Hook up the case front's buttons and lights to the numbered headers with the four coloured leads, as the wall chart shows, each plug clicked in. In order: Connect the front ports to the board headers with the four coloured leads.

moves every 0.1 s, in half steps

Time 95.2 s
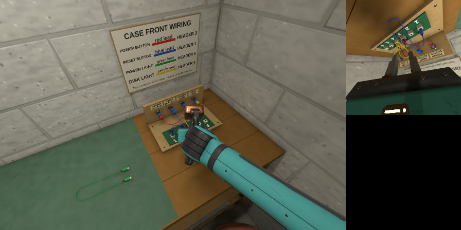C544 R511629355499567574400494503028

R380512430488558504500
R374520431488558505500
R369526430487558504500
R368530431486558504500
R368534431486560503500
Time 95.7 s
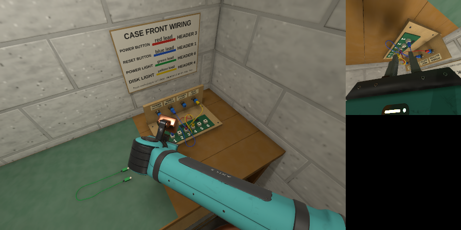C544 R488632343523572565409493540028

R369538430486560504500
R370542431486560503500
R372548430484560505500
R374554429484560505500
R378558431486558505500
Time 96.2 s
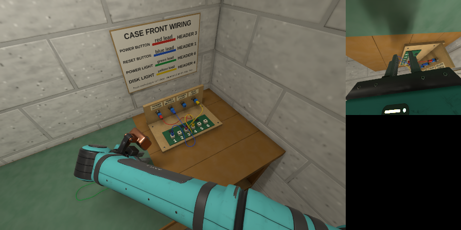C544 R464639330542578547430494572028

R386562434486554503500
R402560442487548503500
R422556451488542503500
R445544463491530504500
hold
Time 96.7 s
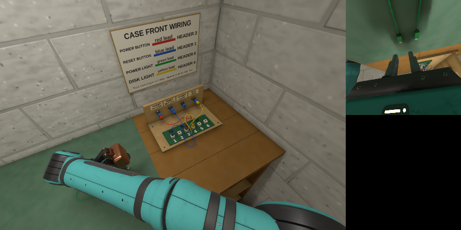C544 R446650320552581527455499590028

R484514487
R495504496497504501500
R499500497
hold
hold
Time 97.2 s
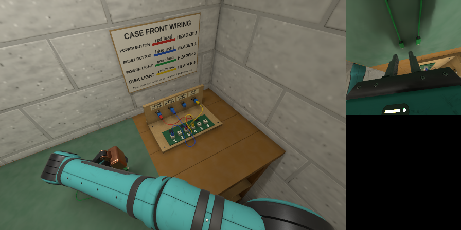C544 R443652319553582524459500591028

R503520499
R503540499
R503554499
R501550498
R501534498
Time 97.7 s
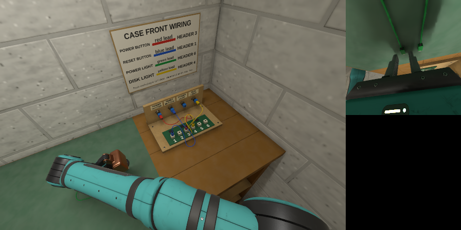C544 R443658319553582523459500591028

hold
hold
R503500499500500500472
hold
hold
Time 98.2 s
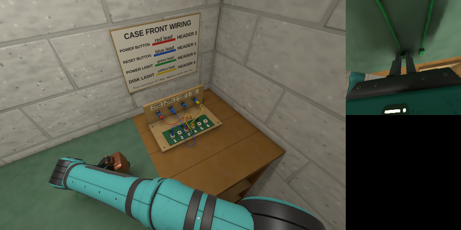C544 R443661319553582523459500591011

R503496499
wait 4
R504496500
hold
hold
R514462504500496500500
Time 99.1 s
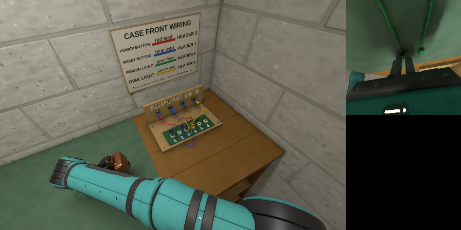C544 R444661319553582523459500591011

R526430510500490500500
R554402522500478500500
R579396535502468501500
R602406546502460501500
R617420553502456501500
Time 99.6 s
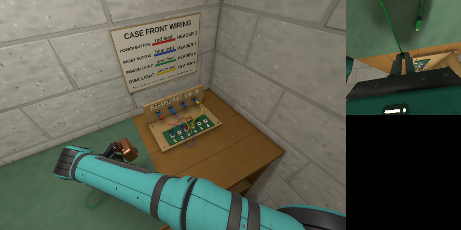C544 R455645325548582532445500583011

R627436558500454500500
R631448561501452498500
R635458562501452498500
R636464561503452500500
R639470563503452500500
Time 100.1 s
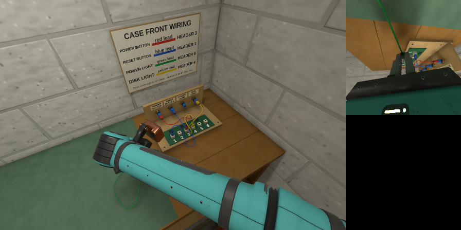C544 R479636336536582544422501563011

R640474562501452502500
R638478563503452500500
R639480564503454501500
R637482564503454501500
R637482568502454499500
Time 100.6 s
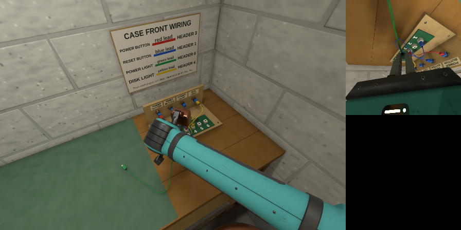C544 R505632349521582553407500537011

R633482571502452499500
R630484577502452499500
R625484584502452501500
R615484593502454502500
R594486609502454500500
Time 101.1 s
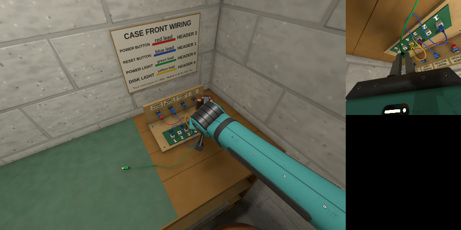C544 R528630364503582557400500507011

R564490624504454500500
R519500633504454500500
R477510637502454500500
R443522632502454500500
R424536622502454500500
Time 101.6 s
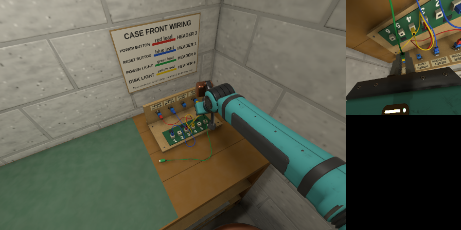C544 R528631388487582555403500477011

R417548603502456500500
R421554584502460501500
R432546566501468503500
R448534550501478503500
R467518534
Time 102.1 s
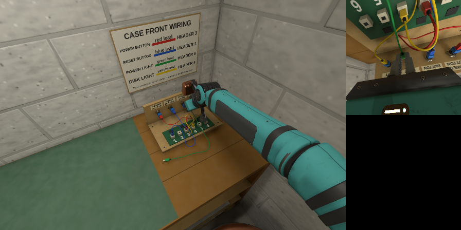C544 R515640403475582552410500456011

hold
hold
R498500499500498500500
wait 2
R501498498
hold
R499498502
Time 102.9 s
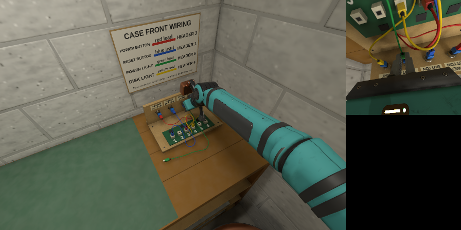C544 R513641404474582551411500454011

R495500506
R493500510
R492498512
R492498512
R492496512
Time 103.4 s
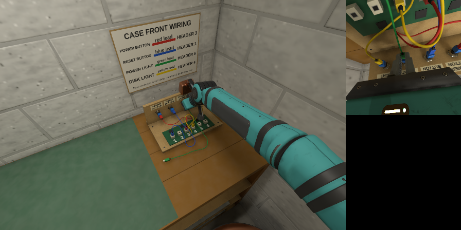C544 R512641406474582551411500454011

R493498514
R492498516
hold
hold
R496498507
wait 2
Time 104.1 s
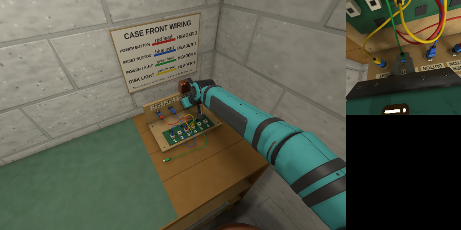C544 R511641408474583550411500454011

R499498502
R502498496
hold
hold
hold
R502498496500500500517
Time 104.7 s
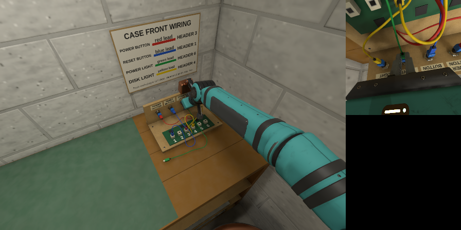C544 R511641408474582551411500454011

hold
hold
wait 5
R499498497
hold
hold
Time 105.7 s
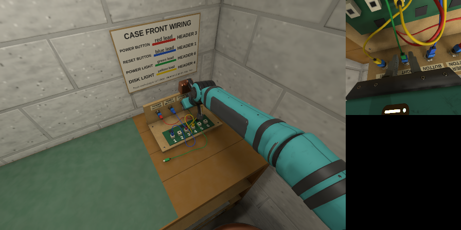C544 R511641407474582551411500454028

R505460482
R511422465500502500500
R512386441500506500500
R509376421500512500500
R494388401500520500500
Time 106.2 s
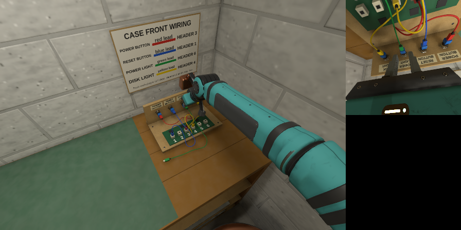C544 R513628401475582552410500456028

R477410384500526500500
R457440368500530500500
R443464361500530500500
R431482359500532500500
R426494360500532500500
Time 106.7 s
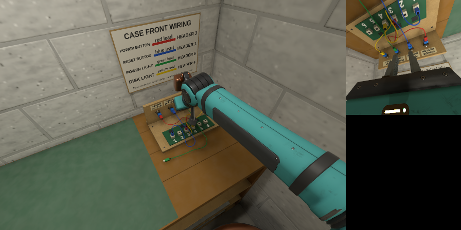C544 R505617378484582555404500473028

R423502360500532500500
R420506360500532500500
R421510361500532500500
R419510363500530500500
R425512373500528500500
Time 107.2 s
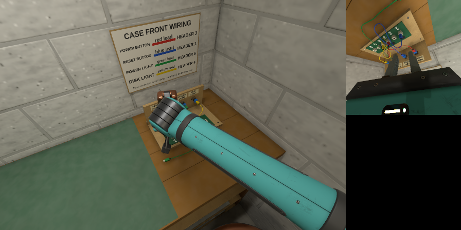C544 R490618352497581558400500494028

R435512390498524500500
R454508423498518502500
hold
R489502480
hold
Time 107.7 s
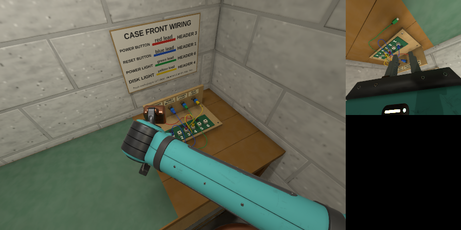C544 R482619338503581558400500505028

hold
hold
R504508498490508507500
R506520500481518513500
R508534502469530522500
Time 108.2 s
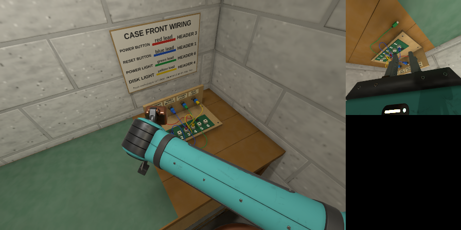C544 R482621337502585553401497510028

R510546501462538527500
R510554501454546534500
R512560500446552540500
R511564502442556543500
R511564503439560545500
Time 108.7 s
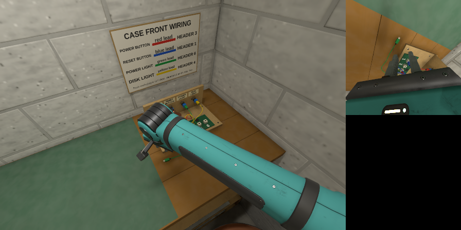C544 R484633338493597525411483543028

R510562502439560546500
R508562502438562545500
R508560504438560544500
R506558508439560546500
R506552508444556543500
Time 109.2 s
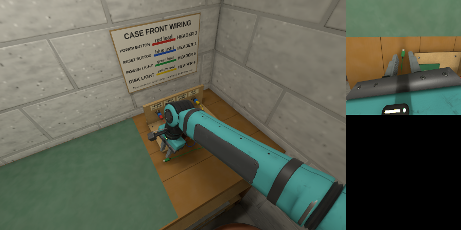C544 R485645339468594493441486580028

R506546508448550538500
R506538506456542533500
R505530507465536526500
R504520504476524517500
R504508502487514510500
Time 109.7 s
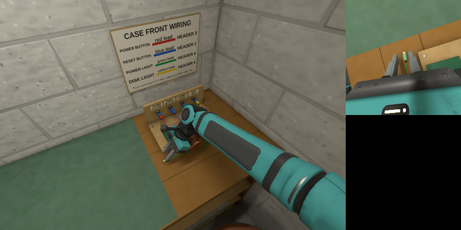C544 R485651340448583481465499593028

hold
R501498498
hold
hold
R501520498
R503540499
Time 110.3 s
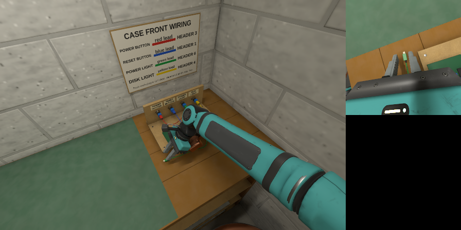C544 R486653340447582480466500594028

R502554501
R502550501
R501536498
R501518498
hold
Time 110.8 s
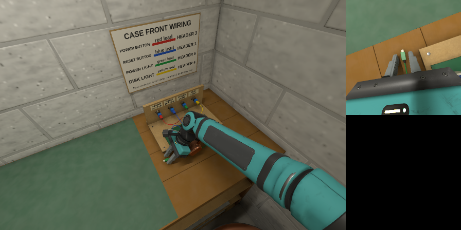C544 R486661341447582480466500594028

R501500498500502500472
hold
hold
hold
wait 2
R507470498503496499500
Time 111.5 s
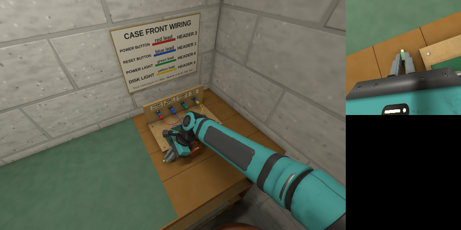C544 R485661341446582481467500594011

R513442498507494498500
R523422500519484494500
R535416504530476488500
R552416516545464483500
R573416529555458478500
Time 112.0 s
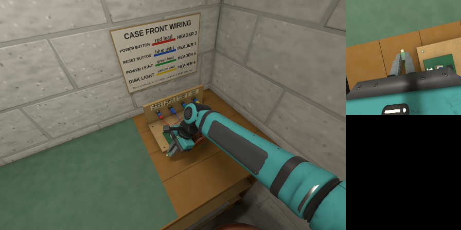C544 R491647342454588488454488588011

R595422542563450475500
R616430552570446473500
R627444561573442470500
R635456568576442469500
R637466574576440469500
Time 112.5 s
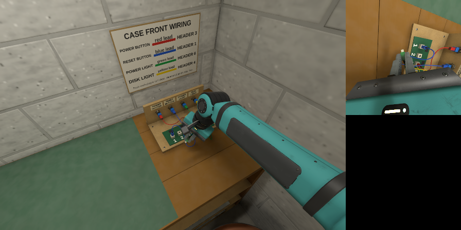C544 R512636352469594515424466555011

R638474579577440468500
R636478584579440468500
R630484591578442469500
R612494602578442469500
R589506612576444470500
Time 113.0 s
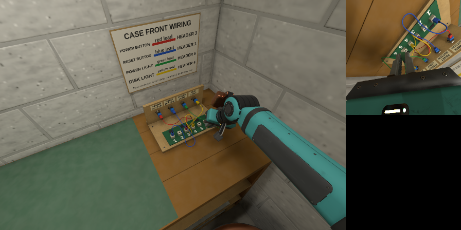C544 R535633369473583548406467503011

R555522618574446471500
R522536614569450473500
R500546601563454476500
R487552581556460479500
R486552561547468483500
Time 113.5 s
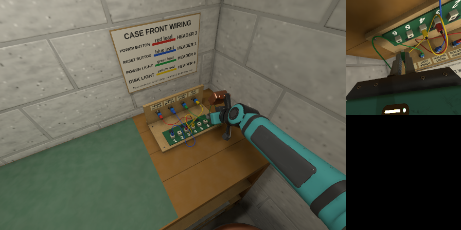C544 R538640388465563569408489463011

R489552541535476487500
R494544524524484491500
R497530512
hold
hold
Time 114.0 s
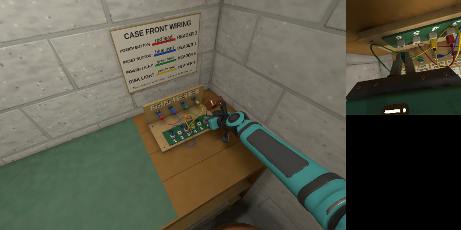C544 R537647393462556574411500454011

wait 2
R501498498
R501500498
R499502497
R499506497
R499510497
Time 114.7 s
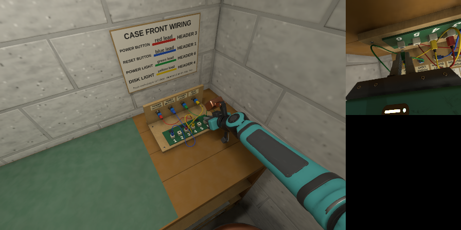C544 R537648393462556574411500454011

R499512497
R499514497
R499514497
R501518498
R501518498
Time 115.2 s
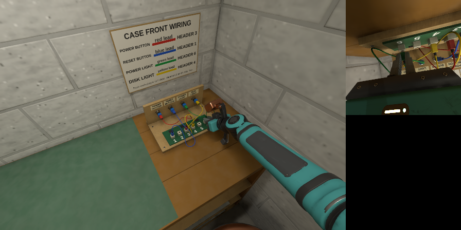C544 R537650392462555574411500454011

R501516498500500500500
hold
hold
hold
hold
R500502500
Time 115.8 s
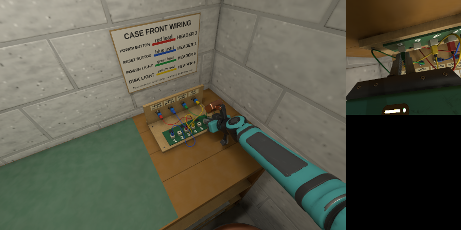C544 R537651392462554575411500454011

R500496500
hold
R500494500
hold
hold
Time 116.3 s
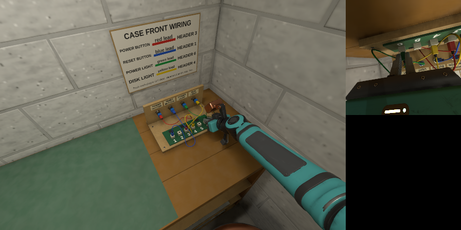C544 R537651393462556574411500454011

hold
R501498498500500500500
hold
hold
hold
R501498498500500500517
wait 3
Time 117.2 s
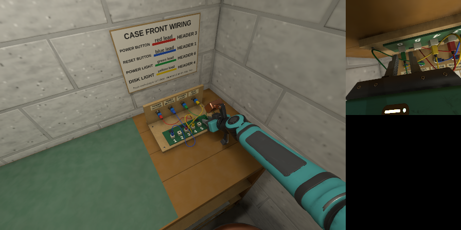C544 R537651393462556573411500454028

R500496496
R504476484
R509450466496500498500
R506424449489500494500
R501410437480500490532
R493402435473500486500
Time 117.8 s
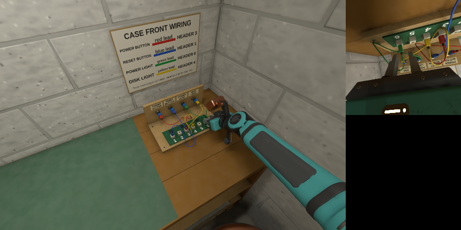C544 R537642387462559571411499454029

R487396434471502482500
R482394436469502481500
R476394438469502481500
R475402444470502484500
R475414453473500486500
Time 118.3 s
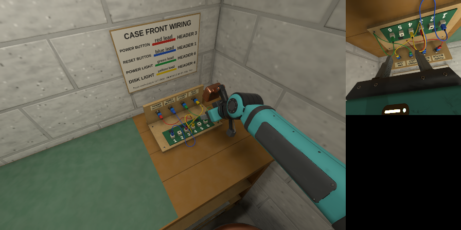C544 R534624375470576558411500454060

R480436465480500490500
hold
hold
R498492495
hold
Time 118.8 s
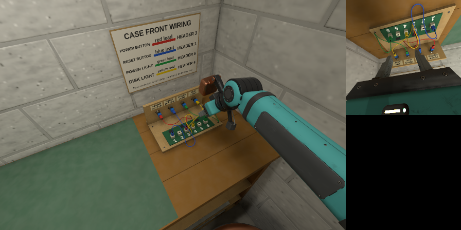C544 R531616371474582552411500454060

hold
hold
hold
hold
hold
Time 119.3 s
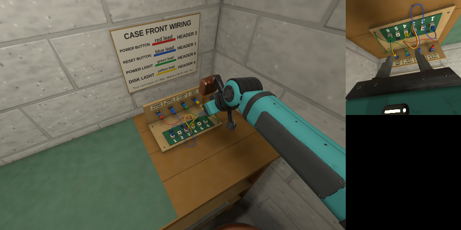C544 R531616371474582552411500454060

hold
hold
hold
hold
hold
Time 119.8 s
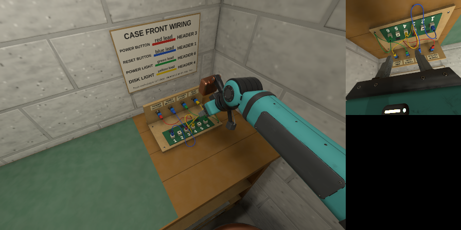C544 R531616371474582552411500454060

done
